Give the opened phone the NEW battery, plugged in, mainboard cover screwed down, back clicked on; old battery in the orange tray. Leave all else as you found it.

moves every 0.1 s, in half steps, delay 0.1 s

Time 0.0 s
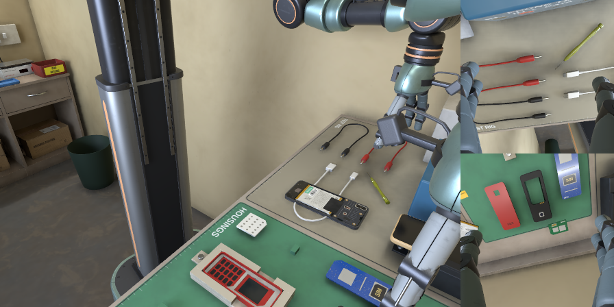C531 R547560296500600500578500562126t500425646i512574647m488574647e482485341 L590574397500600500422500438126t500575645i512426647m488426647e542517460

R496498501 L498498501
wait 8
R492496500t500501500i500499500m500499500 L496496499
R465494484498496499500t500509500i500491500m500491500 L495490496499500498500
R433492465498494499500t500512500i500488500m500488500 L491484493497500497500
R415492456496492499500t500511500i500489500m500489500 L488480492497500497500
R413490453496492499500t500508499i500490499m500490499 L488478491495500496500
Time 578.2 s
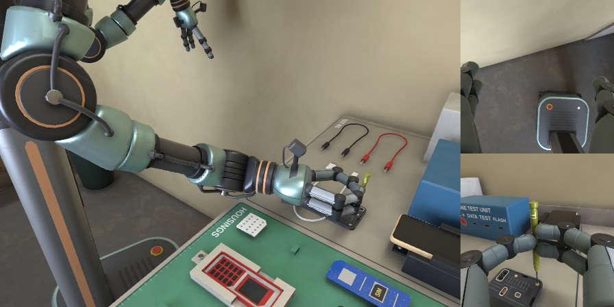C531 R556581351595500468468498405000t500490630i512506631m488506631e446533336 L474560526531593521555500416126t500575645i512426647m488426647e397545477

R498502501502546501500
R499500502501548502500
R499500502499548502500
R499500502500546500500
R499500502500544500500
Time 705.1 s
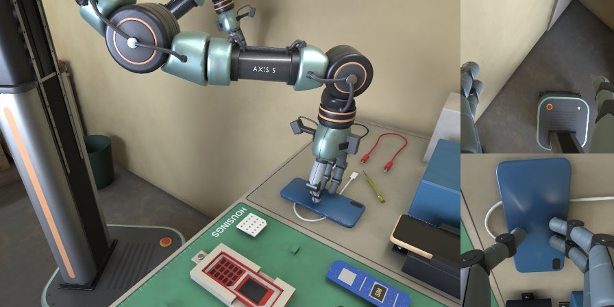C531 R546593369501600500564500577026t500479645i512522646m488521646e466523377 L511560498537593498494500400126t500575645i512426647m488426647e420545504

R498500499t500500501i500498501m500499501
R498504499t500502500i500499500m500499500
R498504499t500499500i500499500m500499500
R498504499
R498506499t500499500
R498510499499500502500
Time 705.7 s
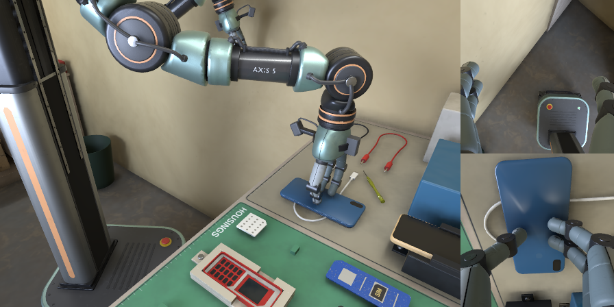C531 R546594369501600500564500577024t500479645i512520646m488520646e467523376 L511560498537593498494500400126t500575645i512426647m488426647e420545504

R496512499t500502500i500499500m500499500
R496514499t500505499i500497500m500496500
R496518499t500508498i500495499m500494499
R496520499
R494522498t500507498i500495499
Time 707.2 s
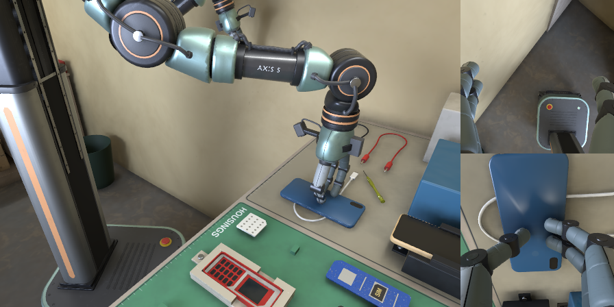C531 R547594369501600499564500577017t500483644i512516645m488518646e469521377 L511560498537593498494500400126t500575645i512426647m488426647e420545504

R496502501
R498490501t500494501i500506501m500505501
R501472502t500485501i500514501m500513501
R496444507t500480501i500519501m500518501
R484424514t500483500i500517500m500516500
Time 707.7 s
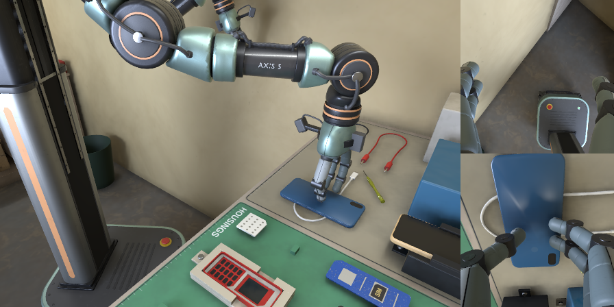C531 R548591370501600499564500577033t500474645i512524647m488525647e468521377 L511560498537593498494500400126t500575645i512426647m488426647e420545504

R469408523
R460402526
R462416525
R472442517
R485468508
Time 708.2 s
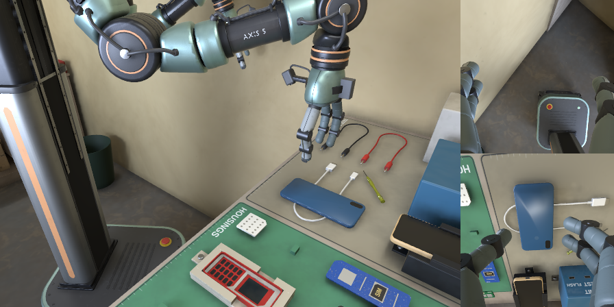C531 R540569375502600499564499577060t500461645i512538647m488538646e462527380 L511560498537593498494500400126t500575645i512426647m488426647e420545504

hold
hold
hold
hold
hold
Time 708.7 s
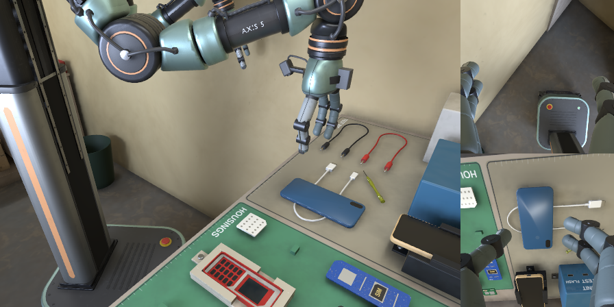C531 R539567376501600499564500577060t500461645i512538646m488538646e461528380 L511560498537593498494500400126t500575645i512426647m488426647e420545504

hold
hold
hold
hold
hold
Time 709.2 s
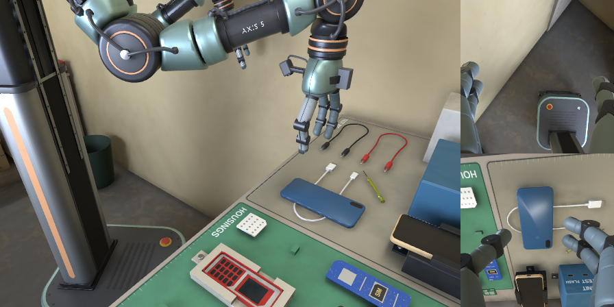C531 R539567376501600499564500577060t500461645i512538646m488538646e461528380 L511560498537593498494500400126t500575645i512426647m488426647e420545504

hold
hold
hold
hold
hold
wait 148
done
